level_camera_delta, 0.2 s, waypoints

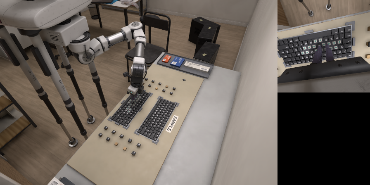R -66 758 715, -16 98 9, 48 -1 88, 13. Base. Camera 807, -4 71 70, 100 5 0

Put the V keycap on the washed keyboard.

R550490530498490494519 B500500500
